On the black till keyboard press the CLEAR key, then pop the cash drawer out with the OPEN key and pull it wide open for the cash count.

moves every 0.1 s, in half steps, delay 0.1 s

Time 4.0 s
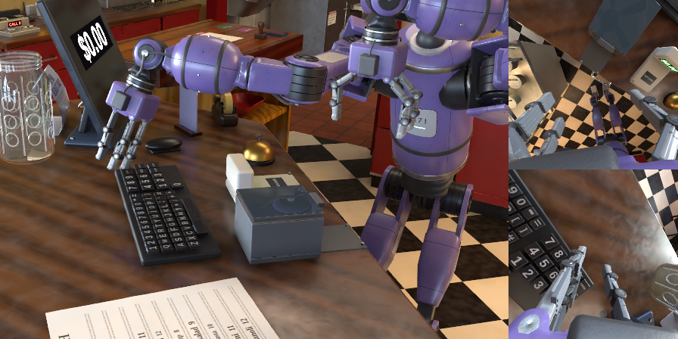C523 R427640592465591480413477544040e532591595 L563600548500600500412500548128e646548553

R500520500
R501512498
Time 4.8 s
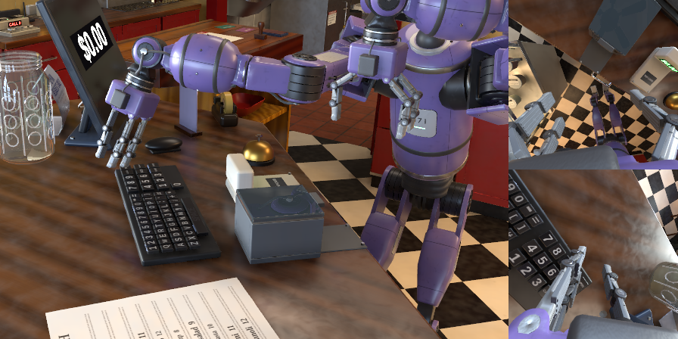C523 R426639594465591480413477544040e531590595 L563600548500600500412500548128e646548553

R491514524
R493524514
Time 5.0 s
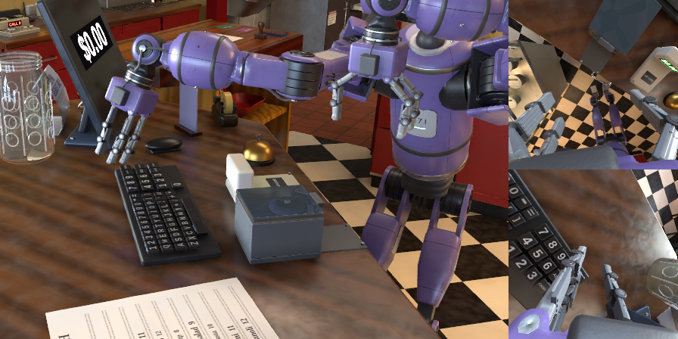C523 R425640598465591480413477544040e529589596 L563600548500600500412500548128e646548553

R497524505
R502516501
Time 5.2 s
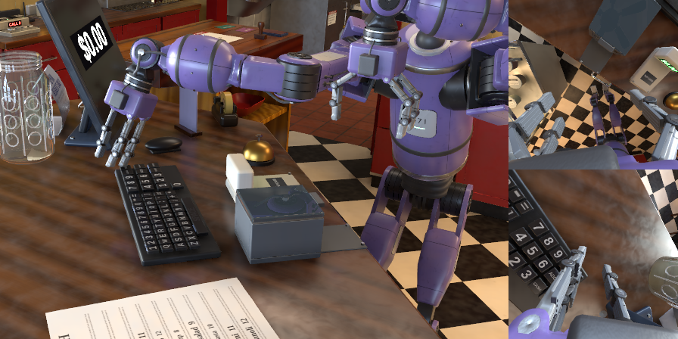C523 R424642599465591479413477544040e529591596 L562600548500600500412500548128e646548553

R502506501
R499490502
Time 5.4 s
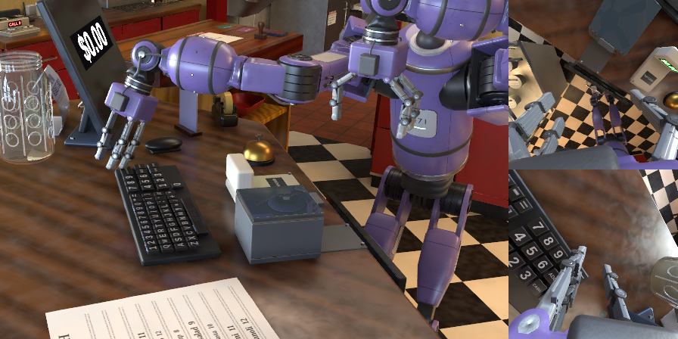C523 R425643599465591479413477544039e529591596 L563600548500600500412500548128e646548553

R497470501
R499456502
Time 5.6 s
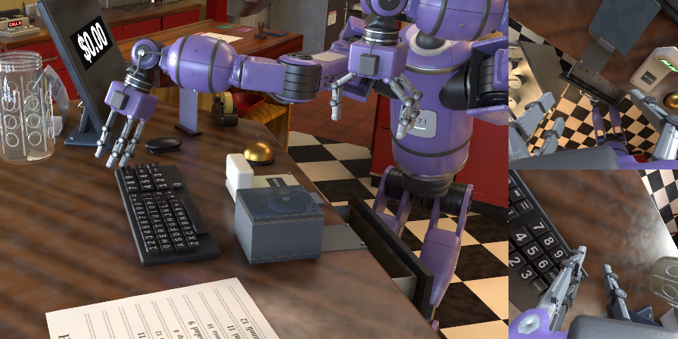C523 R424640599465591480413477544040e529589596 L562600548500600500412500548128e646548553

R502452501
R501470498
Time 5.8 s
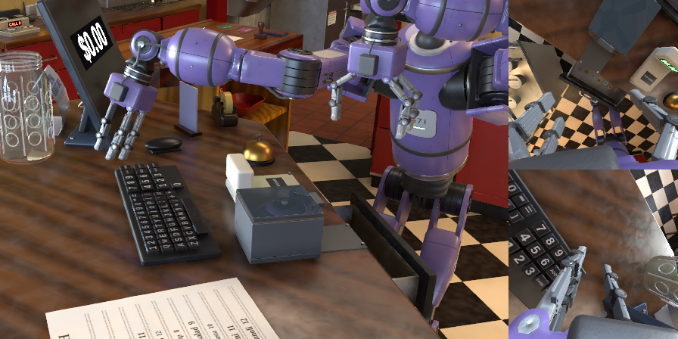C523 R425634599465591480413477544040e529586597 L563600548500600500412500548128e646548553

hold
R498500499
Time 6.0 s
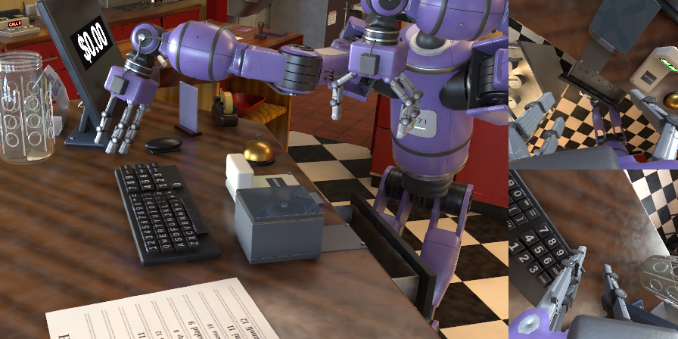C523 R425633599465591480413477544040e529586597 L563600548500600500412500548128e646548553

hold
R504496502 L500500500500500500460
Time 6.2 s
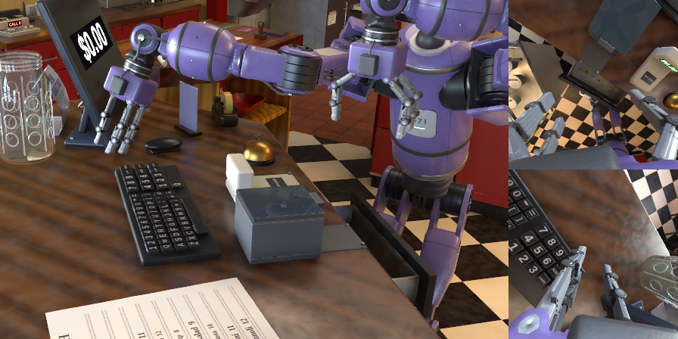C523 R424633599465591480413477544040e529586597 L562600548500600500412500548128e646548553

R515482505 L502500501500500500460
R526466510 L500500500500500500460
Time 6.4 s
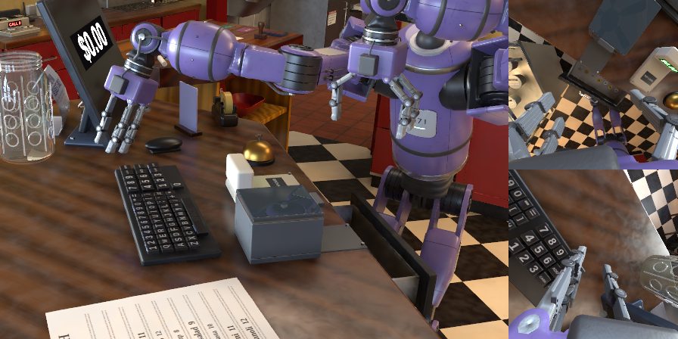C523 R426631599465591480413477544040e530585596 L562600548500600500412500548128e646548553

R537452515
R544444519500500500540
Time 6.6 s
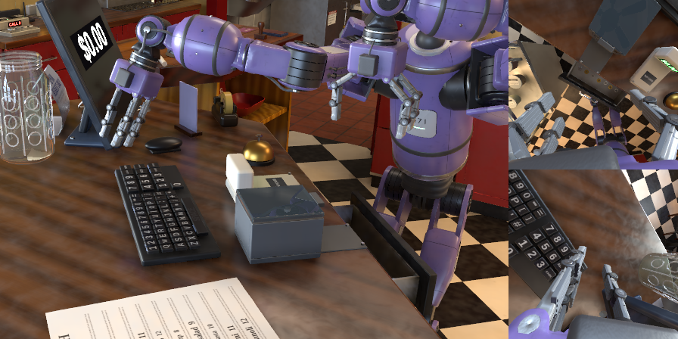C523 R428628601465591480414477544040e531584596 L562600548500600500412500548127e646548553

R546440520500500500540 L502500501500500500460
R544442519500500500540 L502500501500500500460
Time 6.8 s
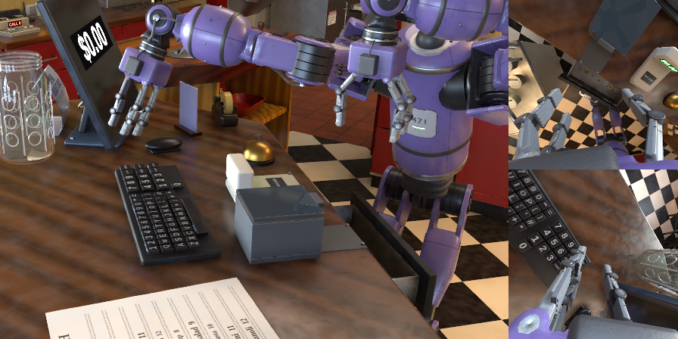C523 R434621603464591479414476544040e535580595 L562600548500600500412500548097e646548553

R535454514501500498540 L500500500500500500470
R524468509501500498540
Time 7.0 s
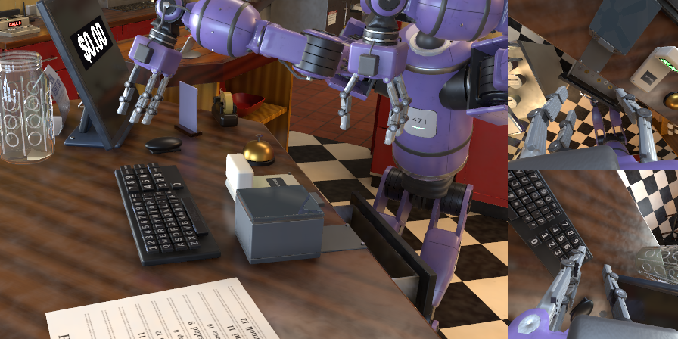C523 R438615605464591479414476544045e539576594 L563600548500600500412500548087e646548553

R511484505501500498533
hold
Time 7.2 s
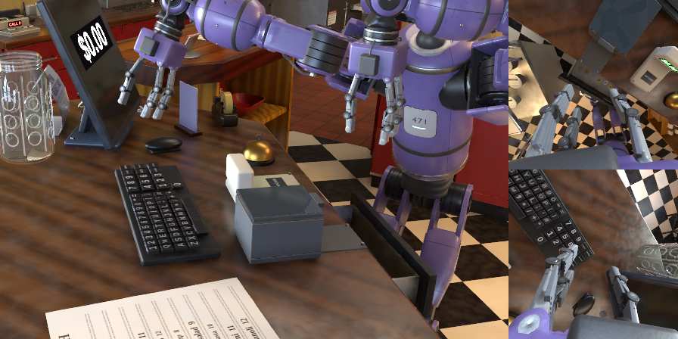C523 R441612606465591479414476544079e541574593 L563600548500600500412500548058e646548553

R500502500500500500500
hold
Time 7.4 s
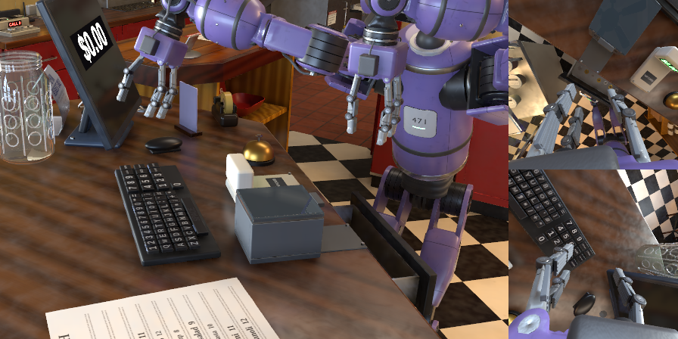C523 R441612606465591479413477544085e541574594 L562600548500600500412500548058e646548553

R500500500
hold
hold
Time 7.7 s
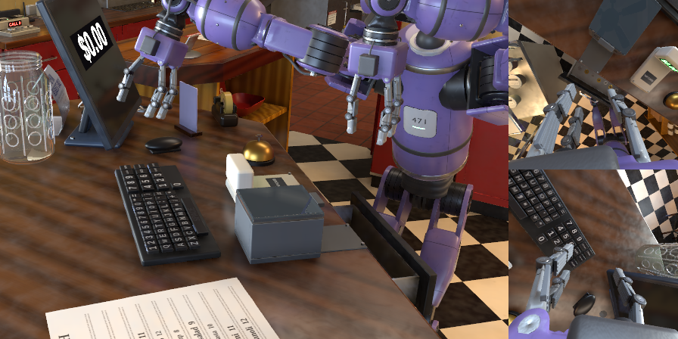C523 R441612606465591479413477544085e541574594 L563600548500600500412500548058e646548553

hold
L502510501500496500500
L506534505502488501500e512498499
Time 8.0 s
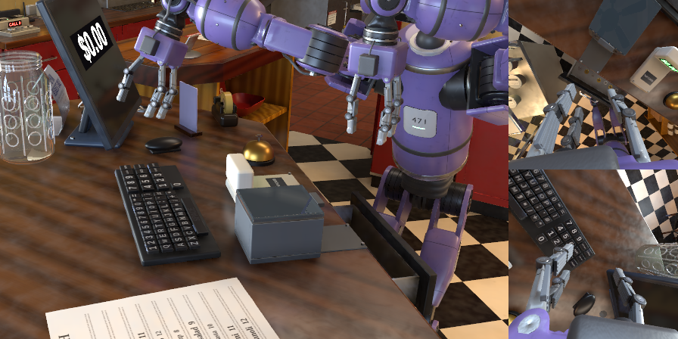C523 R441612606465591479413477544085e541574594 L562600548500600500412500548058e646549553

L515568510504476502500e523498498
L526596519507464503500e535500497
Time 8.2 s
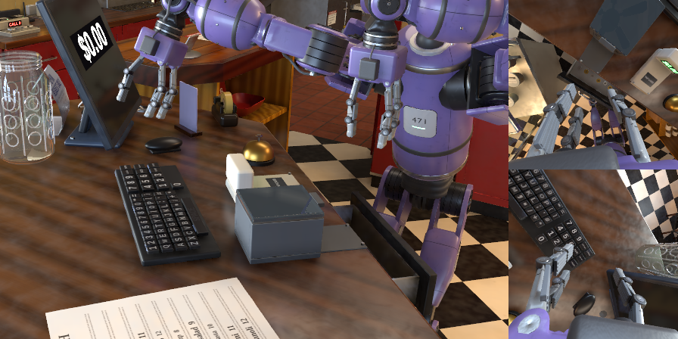C523 R441612606465591479413477544085e541573594 L563605549500600501409499542058e649548553

L541620530513456502500e542504495
L557628543518450500500e546504497
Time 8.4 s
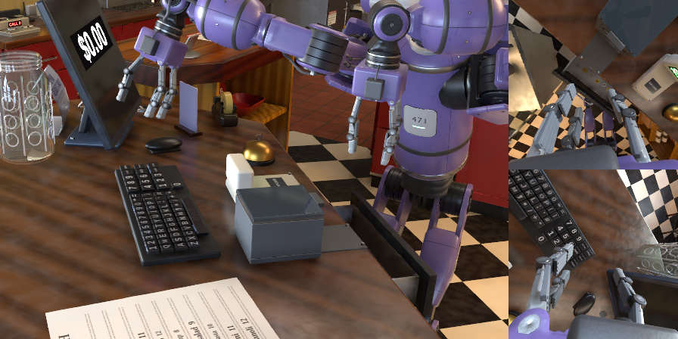C523 R441612606465591479413477544085e541574594 L567618552498600504404497528058e653549552

L567624556522446500500e549504499
L568608563522446500500e549504499
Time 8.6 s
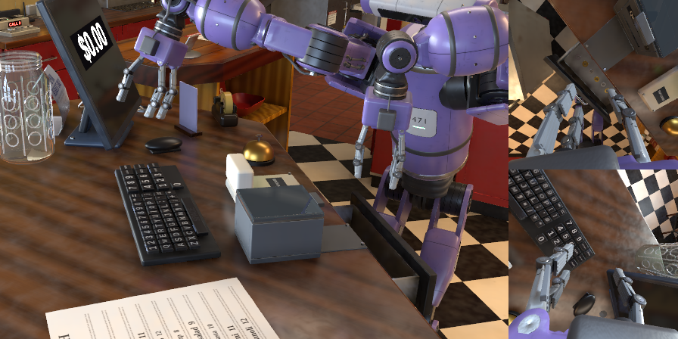C523 R441612606465591479413477544085e541574594 L574632557497599511400497508058e658549552

L563584563521452497500e540506499
L549558550519464498500e529504500
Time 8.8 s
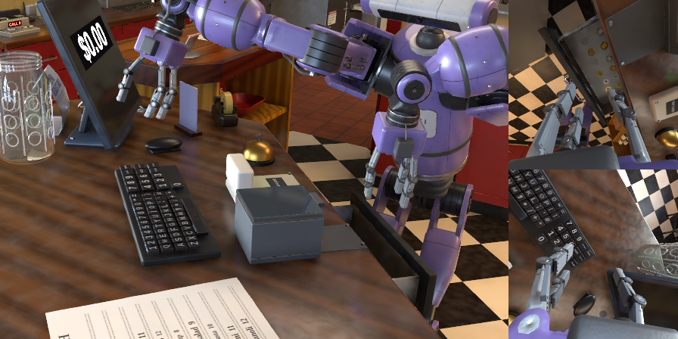C523 R441612606465591479413477544085e541574594 L581644564495598519401497487058e663550552

L528532529512480497500
L508510511
